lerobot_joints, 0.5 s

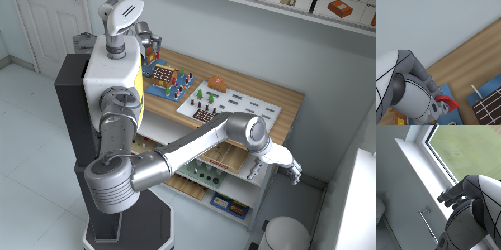R joints 78 107 -66 127 86 -61 46, 543 -443 495, 0 0 -100, 100 0 0, 104, tips 9 -10 133, 25 112 135, 7 113 135, -11 113 131. L joints -53 43 37 117 31 -57 51, 155 762 169, 3 4 -100, -49 -87 -5, 0, tips 17 -40 134, 18 -58 136, 7 -48 68, -11 -46 60. Torso joints 842. Base. Camera 251 -1039 1265, 5 72 -69, 100 -3 4
{"right_j1.pos": 78.2, "right_j2.pos": 107.4, "right_j3.pos": -65.9, "right_j4.pos": 127.3, "right_j5.pos": 85.7, "right_j6.pos": -61.2, "right_j7.pos": 45.6, "right_grip.pos": 100, "right_thumb_x.pos": 8.8, "right_thumb_y.pos": -9.9, "right_thumb_z.pos": 133.1, "right_index_x.pos": 24.9, "right_index_y.pos": 112.3, "right_index_z.pos": 134.9, "right_middle_x.pos": 6.5, "right_middle_y.pos": 112.7, "right_middle_z.pos": 135.3, "right_ring_x.pos": -11.4, "right_ring_y.pos": 113.1, "right_ring_z.pos": 131.3, "left_j1.pos": -52.8, "left_j2.pos": 42.6, "left_j3.pos": 37.5, "left_j4.pos": 116.7, "left_j5.pos": 31.1, "left_j6.pos": -56.7, "left_j7.pos": 51.4, "left_grip.pos": 0, "left_thumb_x.pos": 16.8, "left_thumb_y.pos": -39.9, "left_thumb_z.pos": 134.3, "left_index_x.pos": 17.6, "left_index_y.pos": -57.9, "left_index_z.pos": 135.8, "left_middle_x.pos": 7.0, "left_middle_y.pos": -48.1, "left_middle_z.pos": 68.1, "left_ring_x.pos": -10.7, "left_ring_y.pos": -46.2, "left_ring_z.pos": 60.1, "t1.pos": 841.8, "forward.pos": 0.0, "left.pos": 0.0, "turn_left.pos": 0.0}

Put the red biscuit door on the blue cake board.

{"right_j1.pos": 78.2, "right_j2.pos": 107.4, "right_j3.pos": -65.9, "right_j4.pos": 127.3, "right_j5.pos": 85.6, "right_j6.pos": -61.2, "right_j7.pos": 45.7, "right_grip.pos": 100, "right_thumb_x.pos": 8.8, "right_thumb_y.pos": -9.9, "right_thumb_z.pos": 133.1, "right_index_x.pos": 24.9, "right_index_y.pos": 112.2, "right_index_z.pos": 134.9, "right_middle_x.pos": 6.5, "right_middle_y.pos": 112.7, "right_middle_z.pos": 135.4, "right_ring_x.pos": -11.4, "right_ring_y.pos": 113.1, "right_ring_z.pos": 131.4, "left_j1.pos": -53.2, "left_j2.pos": 40.8, "left_j3.pos": 42.2, "left_j4.pos": 98.8, "left_j5.pos": 43.9, "left_j6.pos": -44.1, "left_j7.pos": 31.6, "left_grip.pos": 0, "left_thumb_x.pos": 17.8, "left_thumb_y.pos": -51.6, "left_thumb_z.pos": 131.0, "left_index_x.pos": 19.3, "left_index_y.pos": -44.9, "left_index_z.pos": 131.0, "left_middle_x.pos": 7.0, "left_middle_y.pos": -48.0, "left_middle_z.pos": 67.9, "left_ring_x.pos": -10.7, "left_ring_y.pos": -45.4, "left_ring_z.pos": 60.6, "t1.pos": 842.3, "forward.pos": 0.0, "left.pos": 0.0, "turn_left.pos": 0.0}
